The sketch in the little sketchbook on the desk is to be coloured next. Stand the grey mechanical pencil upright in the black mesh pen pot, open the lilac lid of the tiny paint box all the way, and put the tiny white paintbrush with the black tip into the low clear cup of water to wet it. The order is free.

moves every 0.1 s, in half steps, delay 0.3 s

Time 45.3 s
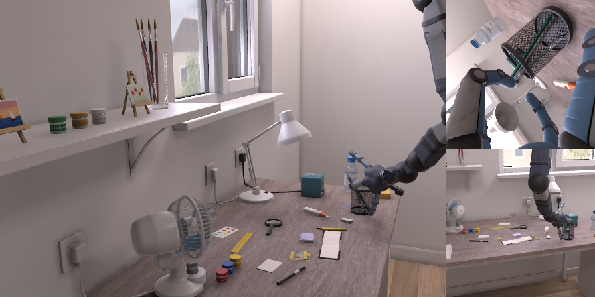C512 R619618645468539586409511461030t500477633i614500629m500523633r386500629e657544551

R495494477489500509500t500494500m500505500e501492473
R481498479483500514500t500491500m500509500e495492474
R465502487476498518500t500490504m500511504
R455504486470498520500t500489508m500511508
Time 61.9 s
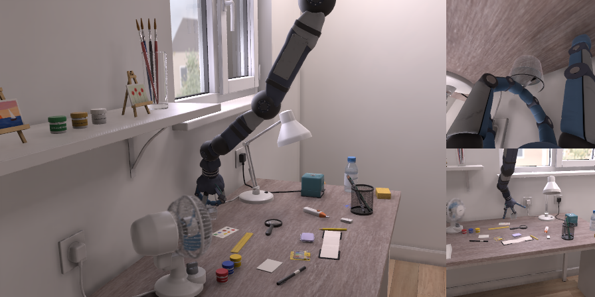C512 R483636649495590543406481530000t500493632i604500638m500507632r396500638e531539600

Rt500499500m500501500
hold
Rt500498500m500501500
Rt500495500i505500496m500505500r495500496
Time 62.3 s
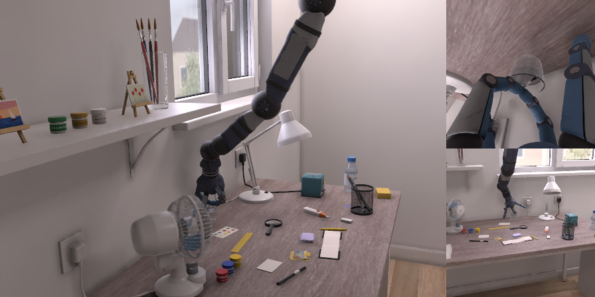C512 R483636649495590543406481530000t500493632i604500638m500508632r396500638e531539600

Rt500492500m500508500
Ri508500493
Rm500504501r496500497
Ri507500494r496500497
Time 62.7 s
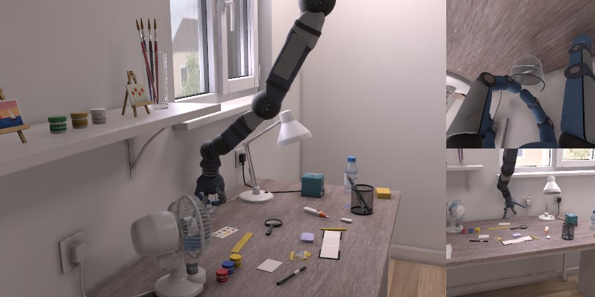C512 R483636649495590543407481530005t500489632i605500637m500510632r395500637e531539600

Rr496500497
Ri506500495r496500496
Rr496500496
hold
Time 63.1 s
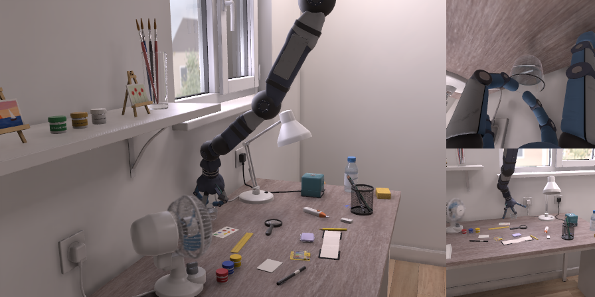C512 R483636649495590543407481530015t500484632i609500634m500516633r391500634e531539600

Rr494500495
R502496499r494500495
R511480491494498499500r494500495
R524468482484496498500r498500498
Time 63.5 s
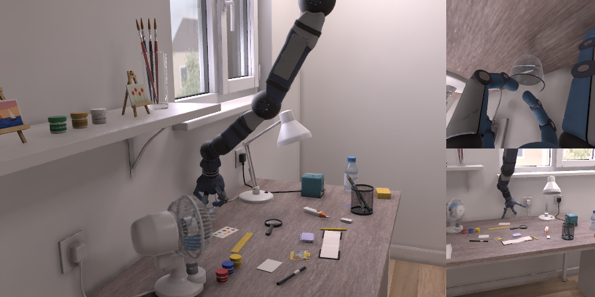C512 R483636649495590543407481530016t500484632i614500630m500516633r391500634e531539600

R546474468468494495500r499500499
R561486458454486492500
R570496454455466489500r498500498
R567498456465452490500
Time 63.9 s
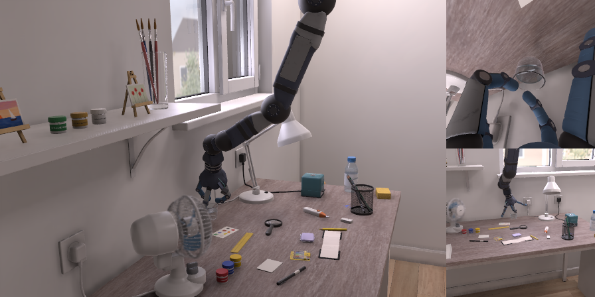C512 R486631646496594535406485529016t500484632i614500630m500516633r387500630e538542598

R542498473480464494500
R515500490492486498500
hold
hold
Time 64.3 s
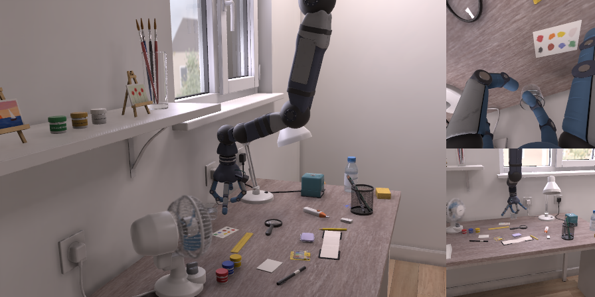C512 R500630636499600506400498507016t500484632i614500630m500516633r387500631e553546598

R521500488493464497500t500498501m500502500
R541500475491426497500t500494501m500506500
R546502472493414497500t500491500m500509500
R537502473499412498500t500490500m500511500
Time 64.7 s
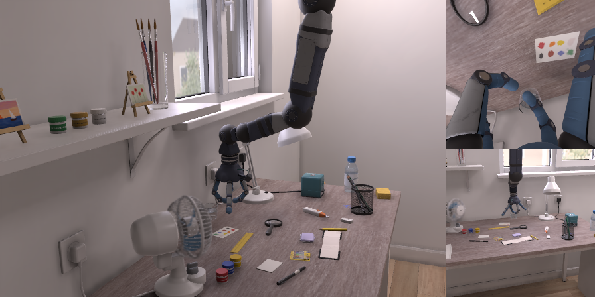C512 R501630635499600504400499501016t500484632i614500630m500516633r387500631e555547598

R534502475500412500500t500490500m500511500
R535502477500412500500t500492501m500509501
R530502480500412500500
R529502479500412500500
